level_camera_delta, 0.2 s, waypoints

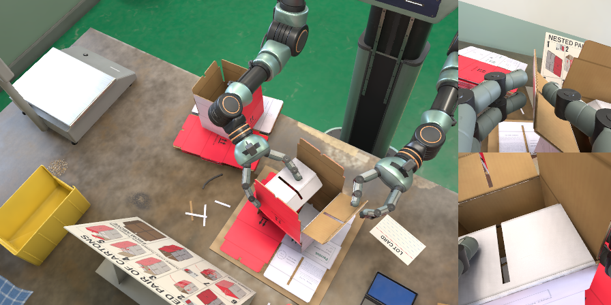R 7 953 458, 49 47 -74, -86 16 -48, 104, tips 0 -61 146, 12 60 147, -12 60 147. L 196 904 379, -74 1 -67, -65 -24 72, 13, tips 0 16 145, 12 -15 147, -12 -15 147. Base. Camera 1151, -10 85 51, 99 12 0

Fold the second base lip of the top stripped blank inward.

R500500500500500500499t500500500i500500500m500500500 L503500502496498504501t500500500i500500500m500499499 B500500500
